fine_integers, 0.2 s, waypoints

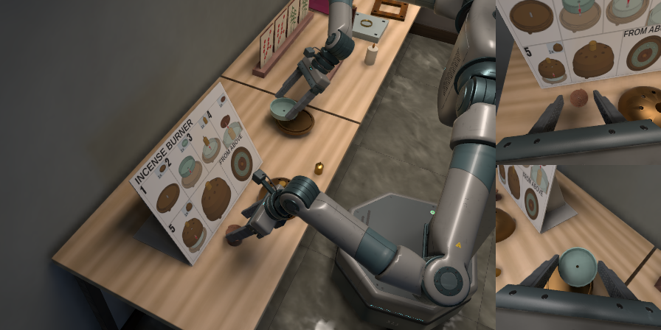R 582 45 888, 51 34 -79, 56 -83 0, 96. L 574 541 877, 56 -10 -83, -18 -98 0, 75. Camera 370 1192 1867, 19 -65 -74, -95 -30 3
58174,4537,88776,-26861,-8152,-9242,9567,57445,54064,87660,29400,-2601,9101,7453

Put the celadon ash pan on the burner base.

54630,3848,88087,-26754,-8364,-9170,9100,57454,54067,87614,29403,-2595,9096,7453
